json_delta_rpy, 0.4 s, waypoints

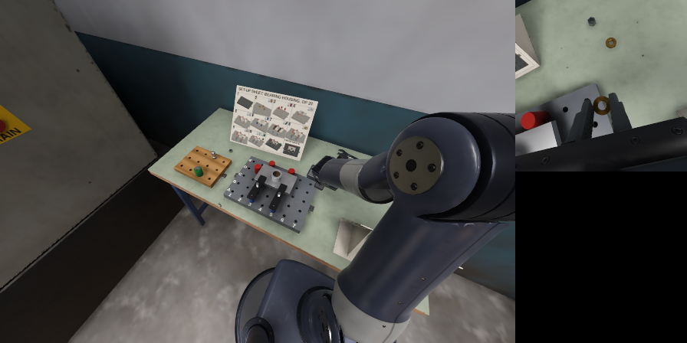R 486 138 110, 50 -6 -86, -11 -99 1, 25. Base. Head 28 52. Camera 7 189 698, 54 28 -79, 46 -89 0

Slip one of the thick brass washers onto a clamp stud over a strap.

{"arm": {"position": {"x": -98.3, "y": 106.6, "z": 20.7}, "rotation": {"roll": 0.3, "pitch": 0.3, "yaw": 4.6}, "grip": 0.00}, "base": {"forward": 0.1, "left": 0.1, "turn_left": 0.0}, "head": {"pan": -0.1, "tilt": 0.0}}
